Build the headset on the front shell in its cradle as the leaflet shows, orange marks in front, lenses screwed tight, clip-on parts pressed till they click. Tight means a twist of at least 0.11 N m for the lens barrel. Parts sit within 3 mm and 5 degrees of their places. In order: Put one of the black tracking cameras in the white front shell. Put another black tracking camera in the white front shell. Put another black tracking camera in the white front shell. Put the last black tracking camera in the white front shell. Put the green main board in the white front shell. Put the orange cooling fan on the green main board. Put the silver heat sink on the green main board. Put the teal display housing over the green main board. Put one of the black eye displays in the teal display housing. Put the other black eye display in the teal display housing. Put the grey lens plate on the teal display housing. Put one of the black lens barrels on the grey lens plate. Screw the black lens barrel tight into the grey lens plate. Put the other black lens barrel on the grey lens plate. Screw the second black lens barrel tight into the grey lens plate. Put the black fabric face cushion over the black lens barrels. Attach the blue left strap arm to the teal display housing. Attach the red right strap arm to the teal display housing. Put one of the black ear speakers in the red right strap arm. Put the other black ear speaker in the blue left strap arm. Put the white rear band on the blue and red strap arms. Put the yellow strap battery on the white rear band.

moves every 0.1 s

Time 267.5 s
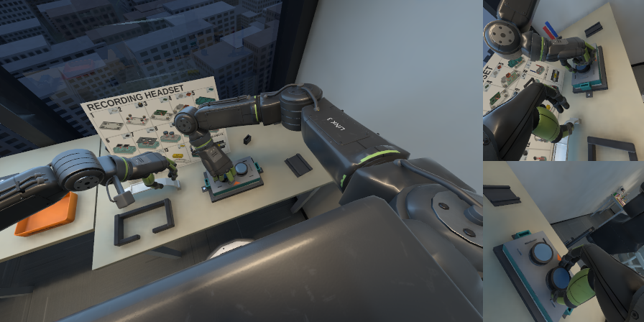C558 R485635325499600501571501430045t515515624i524575625m506575625r490540566l479539559e535569333 L442622310499600500435500424026t515474624i524432625m506433625r490460566l479461560e372563240 E480558

R500500499500530500500t501516498i500494499m500494498
R500499499500548500500t501515498i500492499m500493499r500500497l501500497e530508502
R501499499500554501500i499491499m500492499r500500497
R501499500500555501500l501501498e545506500
R501500500500555501500r500500497l500500498
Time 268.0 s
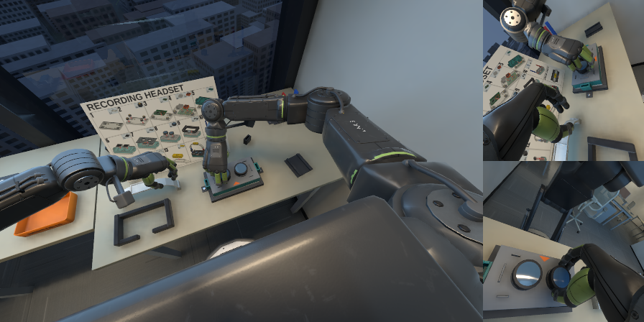C558 R484635325500600501487501401043t515517624i524575626m506575625r490540561l479540555e552572333 L442621310499600500435500424026t515474624i524432625m506433625r490460566l479461560e372563240 E480558

R501500500500555500500e549503494
R501500500500555500500i499492499r500501497l500500498
R501500500500553501500
R501500500500547501500e536495491
R501500500500542501500r499501499l500501499
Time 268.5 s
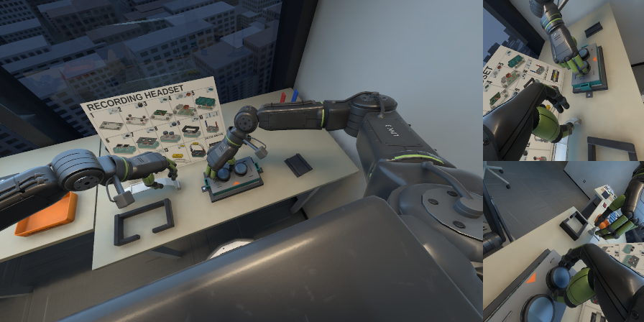C558 R484635325500600501415500447043t515517624i524575626m506575625r491541557l479540552e576572329 L442622311499600500435500424026t515474624i524432625m506433625r490460566l479461560e372563240 E480558

R501500500500541500500e522504490
R501500499500541500500e519521484
R501500499500541500500r500501499l500501499e514536478
R501500499500545500500e506549471
R501500499500550500500e495550472
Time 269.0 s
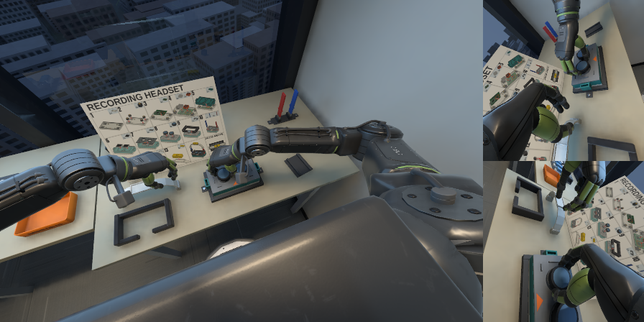C558 R484635325500600500405500532043t515517624i524575626m506575626r490542556l478542551e584585319 L442622311499600500435500424026t515474624i524432625m506433625r490460566l479461560e372563240 E480558

R502500500500554500500
R501500500501556500500
R501500500501556500500
R501499499500555500500t501513498i499493499m500494498r500501500
R501499499500537499500t500505499i500497499m500498499e462520491
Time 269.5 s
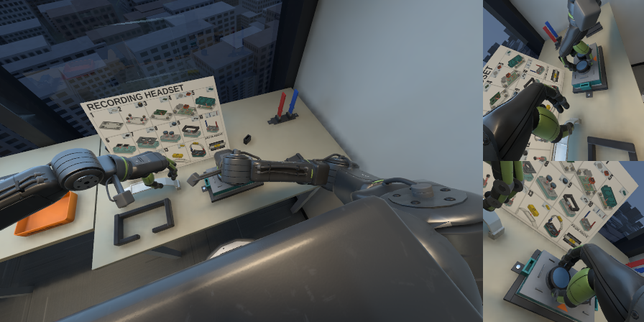C558 R485635326498600500476499597043t515517624i524575626m506575625r490542556l478542551e568607308 L442621311499600500435500424026t515474624i524432625m506433625r490460566l479461560e372563241 E480558

R501498499t500499500i500501500m500501500r500499500
R501494500500484499500t500497500i500503500m500503500r500499500
R501489500500459499500t500496500i500505500m500505500
R501491499500448499500t500495500i500506500m500506500r500500503l500499503
R500495498500445500500t500497500m500504500r500499503e540461517
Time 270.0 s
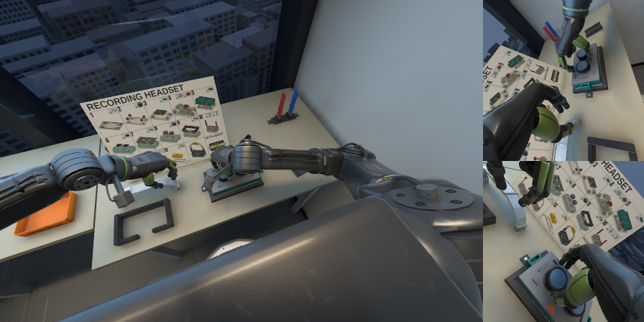C558 R485632326500600501437500578053t515512624i524580626m506580625r490542557l478541552e576600313 L442621311499600500435500424026t515474624i524432625m506433625r490460566l479461560e372563241 E480558

R500498499500446500500t500499500r500499507l501498506
R500499499500449500500t500501500
R500499499499452500500l500500503e507467518
R500499500499454501500r500500502l500500502
R500498500499455501500r500500502
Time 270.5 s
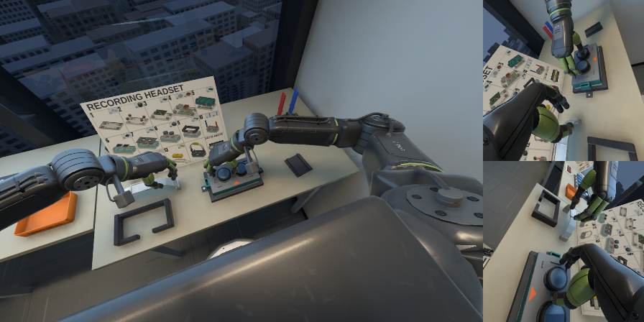C558 R484632326500600501401501487056t515512624i524582626m506582625r490540564l478540558e583582322 L442621311499600500435500424026t515474624i524432625m506433625r490460566l479461560e372563240 E480558

R500498499500454501500r500500502
R500499499500453500500l500500501
R499499499500450500500
R499499498500446500500
R500499498500445500500
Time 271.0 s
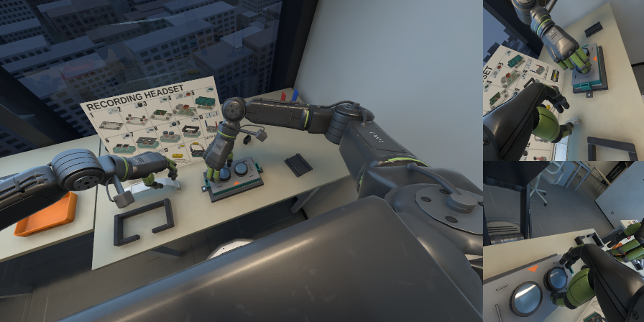C558 R484632325499600501453500412056t515512624i524582626m506582625r490540566l478539559e567579329 L442621311499600500435500424026t515474624i524432625m506433625r490460566l479461560e372563240 E480558

R500499498500445500500e449491511
R501499499500444499500
R501499499501444499500e452487505
R501503498501445500500e456484503
R501507499501446500500t500502500i499497500m500497500e458475503
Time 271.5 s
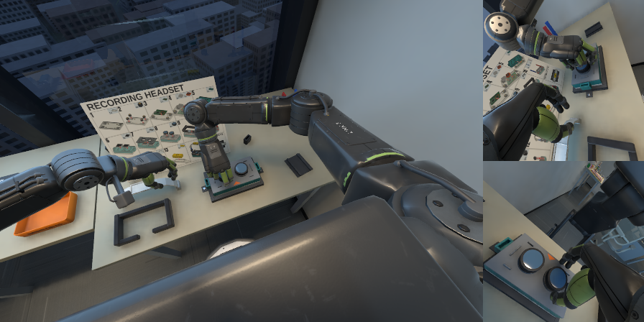C558 R484633325499600500543501410056t515512624i524582626m506582625r490540566l478539559e542573332 L442621310499600500435500424026t515474624i524432625m506433625r490460566l479461560e372563240 E480558

R502507500501461499500t500505500i499495500m500495500e472480501
R502504500i500495500m500495500e487492500
R502501500500497500500t500504500i500495500m500495500
Rt500504500i500494500m500495500
Rt500499500i500499500m500495500
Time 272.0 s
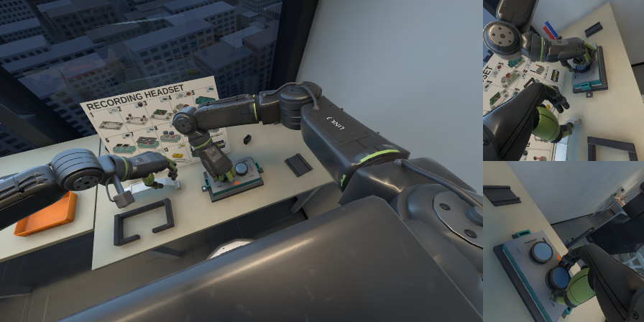C558 R485635325500600501571501430045t515516625i524576626m506575626r490540566l478539559e535568333 L442621311499600500435500424026t515474624i524432625m506433625r490460566l479461560e372563240 E480558

Rt501504499i500498499m500498499
Rt501510499i500495499m500497499r500500498l501500498
R500500500500517500500t501516498i499492499m500494498r500500497
R501500500500539501500l501500497
R501500500500552501500i499491499m500492498r500500497e536508502
R501500499500555501500r500500497l500500498
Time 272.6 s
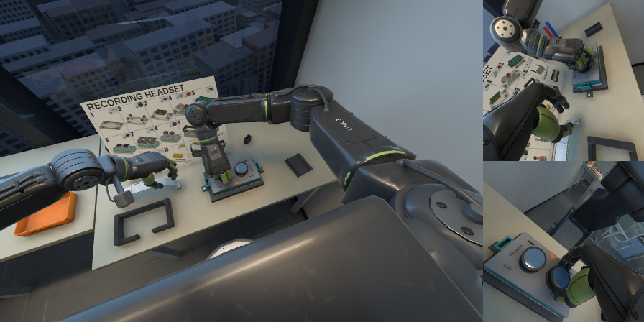C558 R484635325500600501531501405043t514518624i524576626m506575625r490540563l479540556e544571334 L442621311499600500435500424026t515474624i524432625m506433625r490460566l479461560e373563240 E480558

R501500499500555501500t502514498r500500497l500500498e546506499
R501500500499555501500r500500497l500501498
R501500500499555501500e550502493
R502500500500555501500t502515497r500501497l500501498
R502500499500551501500
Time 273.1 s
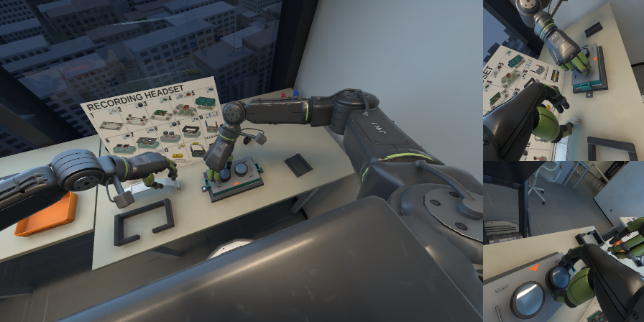C558 R484635325500600501433501425043t514517624i524575626m506575625r490541559l479541553e570572331 L442622310499600500435500424026t515474624i524432625m506433625r490460566l479461560e372563240 E480558

R501500499500545501500
R501500499500542500500r499501499l500501498
R501500498500540500500e521508489
R501500498500539501500e517525483
R501500498500541501500t503515498r500501499e512540476
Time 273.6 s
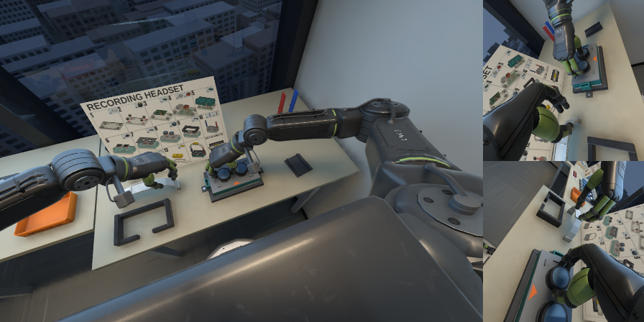C558 R484635326500600501400500496043t514517624i524575626m506574625r490542557l478542551e583576325 L442622311499600500435500424026t515474624i524432625m506433625r490460566l479461560e372563240 E480558

R501500498500546500500e503550471
R501500499500551500500
R501500499500554500500
R500500499500556500500
R500500499500556500500
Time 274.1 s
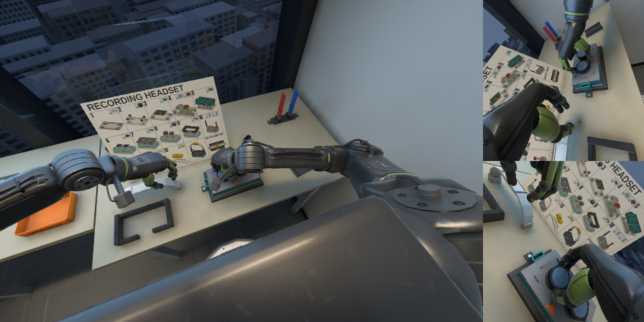C558 R484636326499600500438499579043t515517624i524575626m506574625r490543556l478542551e576599313 L442622311499600500435500424026t515474624i524432625m506433625r490460566l479461560e372563241 E480558

R500499499500551500500t502511499i499494499m500495499
R501499499501531499500t501503500i500499500m500499500
R500497499501505499500t500499500i500502500m500502500
R500493499500476499500t500497500i500504500m500504500
R501489499500455499500t500495500i500506500m500506500e538470518
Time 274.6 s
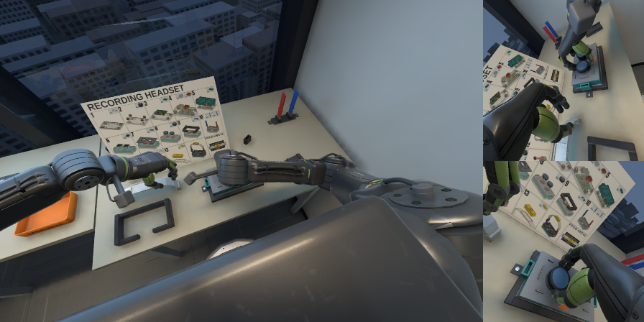C558 R485634326499600501466499594048t515514624i524577626m506576626r490543556l478542551e568606310 L442622311499600500435500424026t515474624i524432625m506433625r490460566l479461560e373563241 E480558

R502492499500446499500t500495500m500506500r500498503l500499501e544462519
R501497499500444500500t500498500r500498506l501498505e538462516
R501499499500445500500m500501500r500499505l500498504
R500499498500447500500t500501500r500500503l500500504e514457521
R499498499499452501500r500500502l500499504e502450527
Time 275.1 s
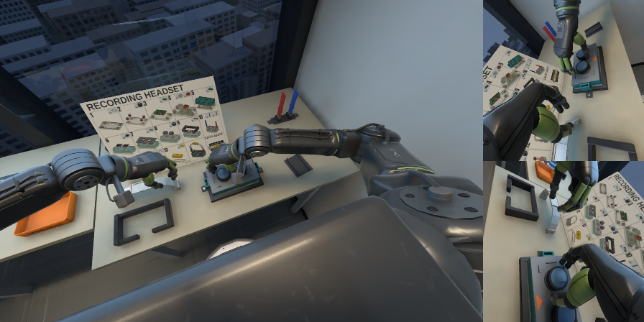C558 R484633325501600501402500521056t515511624i524582626m506582626r490541561l478540555e584585320 L442621311499600500435500424026t515474624i524432625m506433625r490460566l479461560e372563240 E480558

R500498501499457501500r500500502l501499504
R501499502500459500500r500500502
R500499500500457500500r500500502
R500498499500455500500r500500502
R500498498500452500500r500500502
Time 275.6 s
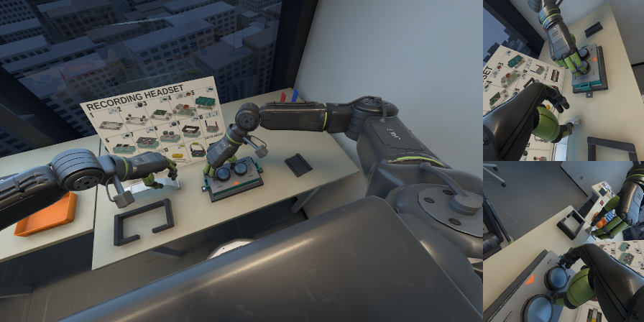C558 R484632326500600501418501443055t515512624i524582626m506582626r490541565l479539559e575575328 L442621311499600500435500424026t515474624i524432625m506433625r490460566l479461560e372563240 E480558

R500499498500448500500e457498512
R500499498500445500500
R500499499500444500500
R501499498500444500500e449490507
R501499498501445499500
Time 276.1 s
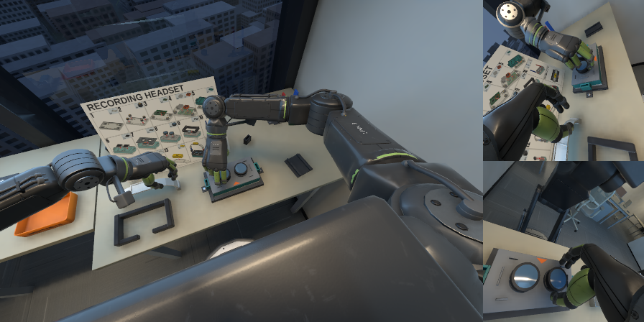C558 R484633325499600500494500400055t515512624i524582626m506582626r490541566l479539559e551573333 L442622310499600500435500424026t515474624i524432625m506433625r490460566l479461560e372563240 E480558

R501503499501445499500e454489500
R501508499501446500500t500503500i500496500m500496500
R502508500501463500500t500505500i500495500m500495500
R502504500i500495500m500495500
R502501500500498500500t500505500i500494500m500494500
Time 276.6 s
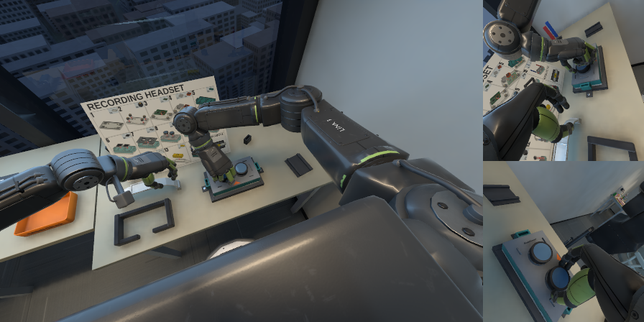C558 R485635325499600501571501430047t515515625i524577626m506577626r490541566l479539559e536570333 L442621310499600500435500424026t515474624i524432625m506433625r490460566l479461560e373563240 E480558

R502500500500500500500t500499500i500494500m500495500
Rt501501500i500498500m500499500
Rt501507499i499497499m500498499r500500499
R500500500500502500500t502514498i499495499m500496498r500500497l500500498
R500500500500519500500t502516498i499493499m500494498l501500497
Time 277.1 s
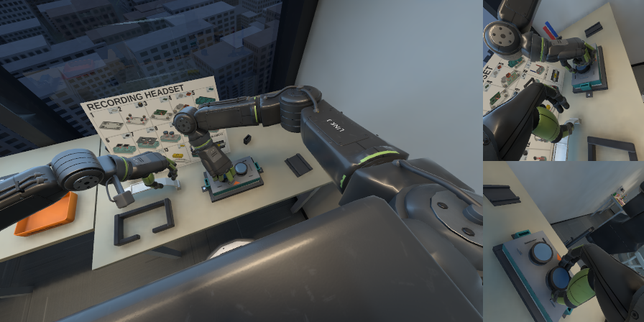C558 R485635325500600500571501429044t514516624i524575626m506575625r490541565l479539559e535570333 L442621311499600500435500424026t515474624i524432625m506433625r490460566l479461560e372563240 E480558

R501500499500540501500m500493498r500500497
R501500499500552501500t501515498i499491498m500492498r500500497l501501497e536507502
R501500500500555500500r500500497
R501500500500556500500r500500497l500500498
R501500500500556501500r500500497l500500498e551506495
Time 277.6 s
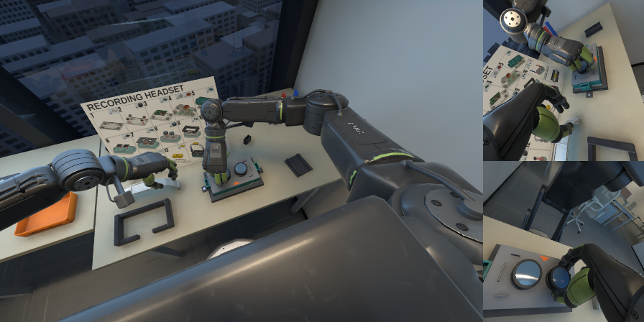C558 R484636325500600501488501401043t514517624i524575625m506574625r490540560l479540554e554574333 L442622310499600500435500424026t515474624i524432625m506433625r490460566l479461560e372563240 E480558

R502500500500556501500
R502500500500555501500
R502500500500551501500r500501498l500501498e542497490
R502500500500547501500
R502500500500544501500
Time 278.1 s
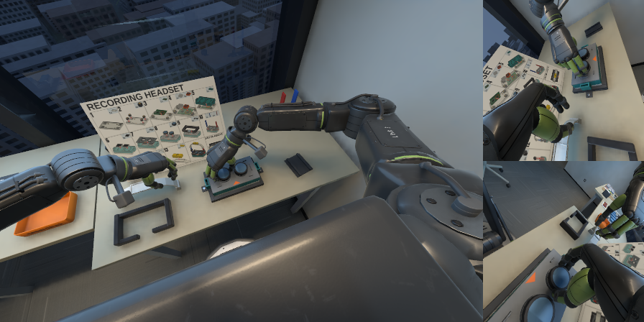C558 R484635326500600501411501455043t514517624i524575625m506575625r490541557l479540551e577573328 L442621311499600500435500424026t515474624i524432625m506433625r490460566l479461560e372563240 E480558

R501500499500542501500r499501499l500501499e522516484
R501500498500542501500e517534477
R501500498500545501500e509548470
R501500498500549501500e498555465
R501500499500553500500
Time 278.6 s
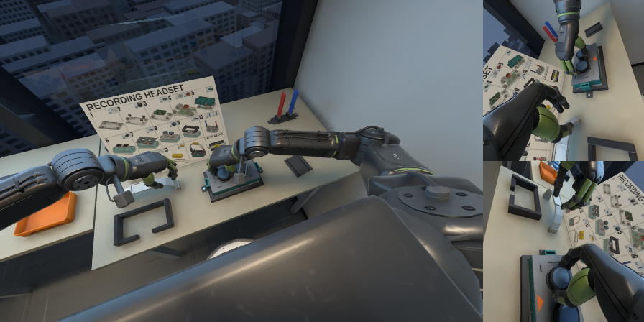C558 R484635325500600500407500536043t513517624i524575625m506575625r490542556l478541551e583592315 L442621311499600500435500424026t515474624i524432625m506433625r490460566l479461560e372563240 E480558

R501500499500555500500
R501500499501556500500
R501499499501556500500
R501499499501543500500t501508499i499496499m500496499r500501500
R500498499501521500500t499500500i500501500m500501500r500500499
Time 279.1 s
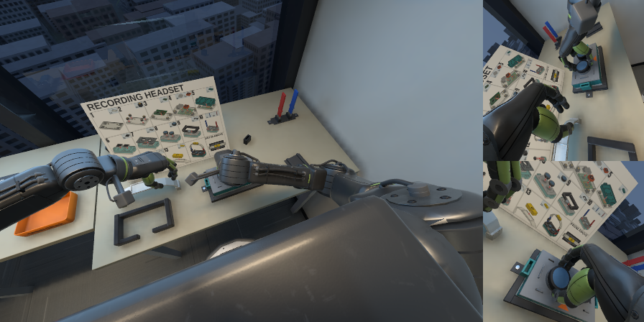C558 R485636326499600500472500596043t514517624i524575625m506574625r490542556l478541551e565611304 L442622311499600500435500424026t515474624i524432625m506433625r490460566l479461560e372563241 E480558

R500495499501494499500t500498500i500502500m500502500r500499500
R501490499500468499500t500496500i500504500m500504500r500499500
R501490500500453500500t501495500i500506500m500506500r500499502l500499501
R501494500500449500500t501497500r500499504l500499503e542466519
R501497499500448500500t501499500r500499507l501498506e535464519
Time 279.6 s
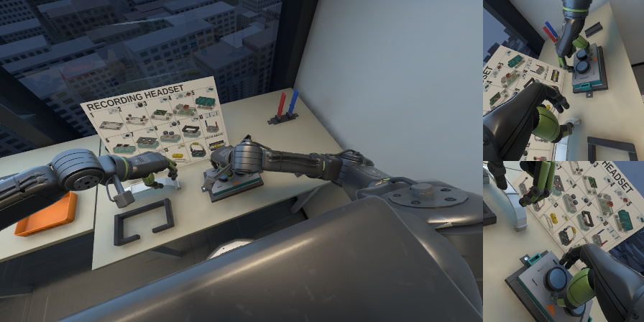C558 R484633326500600501429500571055t514511624i524581625m506581625r490541558l478541552e577601311 L442621311499600500435500424026t515474624i524432625m506433625r490460566l479461560e372563241 E480558

R500499499500448500500l500500504
R500499499500450501500l500500502
R500498499499452501500r500500502l500500502e504468520
R500498499499453501500r500500502
R500498500500453501500r500500502
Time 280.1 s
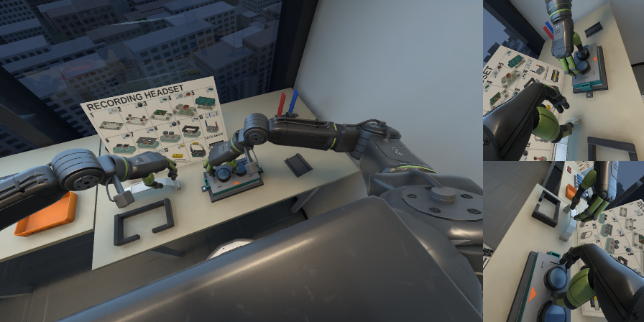C558 R484633326500600501401500486056t515511624i524582625m506582625r490540564l478540557e582585320 L442621311499600500435500424026t515474624i524432625m506433625r490460566l479461560e372563240 E480558

R500499499500453500500r500500502l501500502
R499499499500451500500
R499500499500449500500
R500504498500449500500
R501508498500454500500t500505500i500495500m500495500
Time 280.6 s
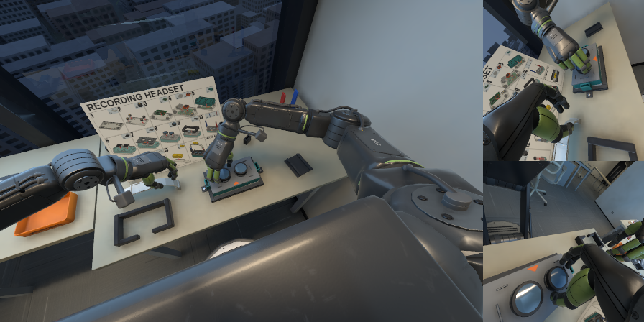C558 R484634325500600501452501412056t515512624i524582625m506582625r490540566l479540559e564583328 L442622311499600500435500424026t515474624i524432625m506433625r490460566l479461560e372563240 E480558

R501506499500472500500
R501502499t500505500i500495500m500495500
Rt500504500i500495500m500495500
Rt500499500i500495500m500495500
R501499500500500500500t500501500i499500500m500499500
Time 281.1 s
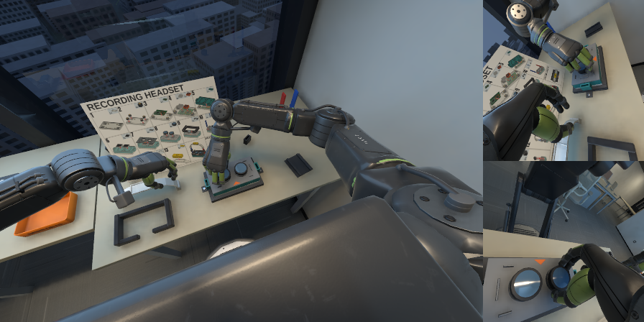C558 R484635325499600501475500403045t515515625i524576625m506575626r490540566l479540559e558583329 L442621310499600500435500424026t515474624i524432625m506433625r490460566l479461560e372563240 E480558

Rt501507499i499498500m500498499r500500499
Rt501514498i499496499m500496498r500500497l500500497
R501500499500505500500t501515498i499493499m500494498
R501500499500525500500r500500497
R501500499501545500500t501515498i499492499m500493499r500500497l501501498
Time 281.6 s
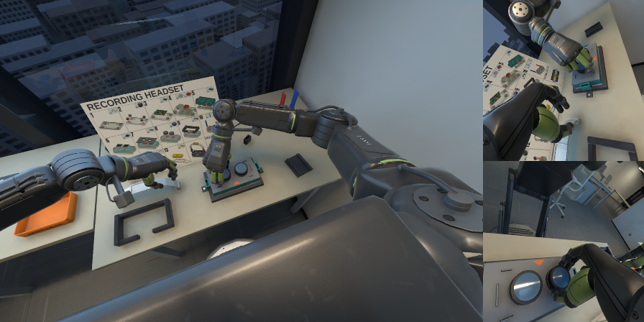C558 R484636325500600500460500408043t515517624i524575625m506575625r490540563l479540556e562583328 L442622310499600500435500424026t515474624i524432625m506433625r490460566l479461560e372563240 E480558

R502500500501554501500r500500497l501501498e546503487
R502500500500555501500r500500497l501501498
R501500499499553501500r500500497l500500498e535509481
R500500499500552501500e524527472
R500500499500553501500r500501498l500500498e512546460
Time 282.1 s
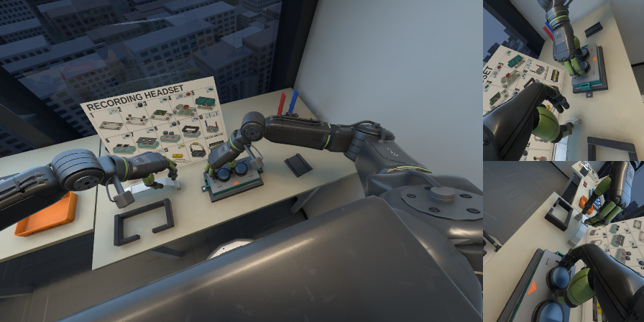C558 R484636325500600501401500484043t514517624i524575625m506575625r490540559l479541553e582589318 L442622311499600500435500424026t515474624i524432625m506433625r490460566l479461560e372563240 E480558

R501500499500553501500e500548459
R501499500500545500500
R501499500501535500500t504515498m499492498r500501499l500501499
R501500500501529500500
R501500500500527500500t506515498i499493499
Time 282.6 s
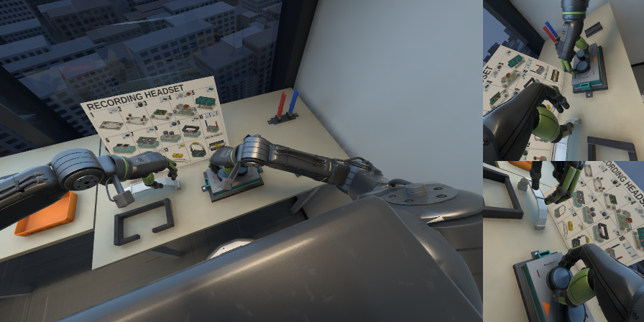C558 R484635326499600501418499557043t511517624i524575625m506575626r490541557l478542551e579606304 L442621311499600500435500424026t515474624i524432625m506433625r490460566l479461560e372563241 E480558

R501499500500521500500t508515498r499501499
R501499499500514500500
R500499499500495500500t511515498r500501499
hold
R500499499500497500500
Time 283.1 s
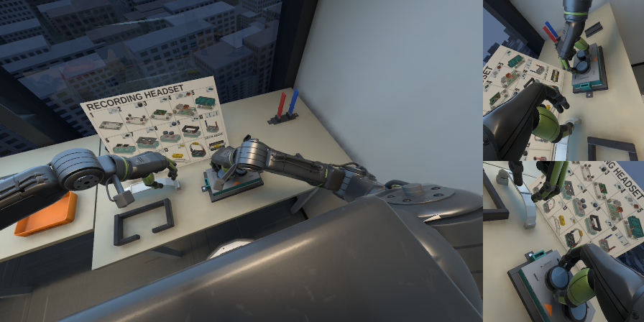C558 R485635326499600501425499566042t512517624i524575625m506573625r490542556l478542551e577609302 L442621311499600500435500424026t515474624i524432625m506433625r490460566l479461560e372563240 E480558

R500499498
hold
Rt506509499i499495499m500497499 L498499498500498500500
Rt501501500i500499500m500499500 L491499495500492500500
Rt500498500i500502500m500502500 L483500491500484500500
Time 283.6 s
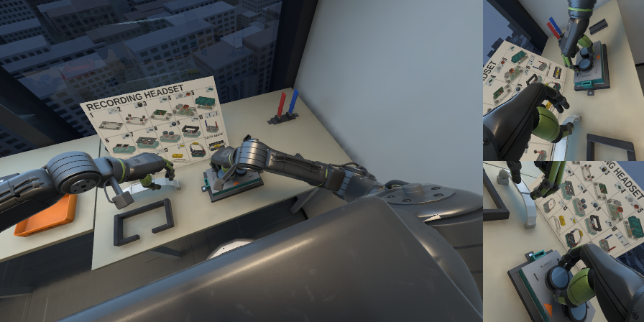C558 R484635326499600501425499567044t511516624i525576626m506574625r490542556l478542551e577609301 L439621309499600500442500418026t515474624i524432625m506433625r490460566l479461560e371563238 E480558

Rt500496500i500504500m500504500 L474501487500476500500
R501494498500502500500t501493500i500507500m500508500r500499501l500499501 L469502484501471501500
R502482500500504500500t503495500i499506500m500507500r500497503l500500503 L467504484501470501500
R508470506500508500500t503513500i499488500m501491500r500498510l501498508 L468507485500470500500
R522463517500514500500t503507500i499496500m501496500r500499508l501498507 L470511486500470500500
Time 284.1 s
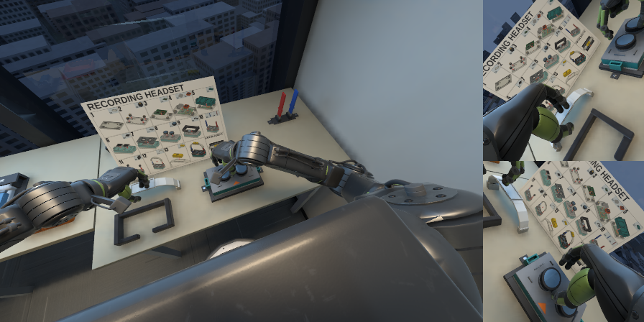C558 R487626328499600500432499573043t514517625i524575626m506576626r490539563l479540557e576608304 L422624302499600500493500400026t515474624i524432625m506433625r490460566l479461560e370562223 E480558

R536462526500518500500t501503500i500498500r500501506 L475516488500470500500
R544468532500519500500t501504500i500494500m500494500 L485521492500472500500
R548475535500519499500t500504500i500494500m500495500 L493523496500478500500
R550479536500520499500i500493500m500494500 L499521499500486500500
R549480536500520500500t500505500m500496500 L501515499500492500500e502508509
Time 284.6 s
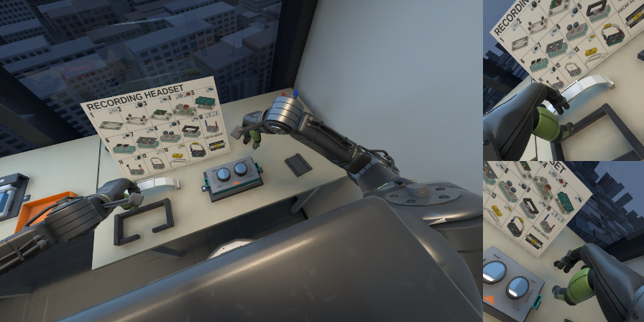C558 R511611346499600501463499593032t515522625i524569626m507570626r490540566l479539559e586599307 L415634300499600502532502405023t515474624i524433625m506437623r490460566l479461560e370568222 E480558

R549481536500520500500t500503499i500497499m500498499e524480501 L501513497
R546481535500519500500t501509498i499495498m500496498r500500498l500500499 Lm500494503
R541482533500517499500t500501500i500499500m500499500r499500500l500500501 L499511498497500499500m500493504
R535485528500515499500t500504500i500498500m500497500r500500499l500500499 Lm500492504
R525489521500511500500t500508498i500496499m500496499r500500497l500500498 Lm500491505
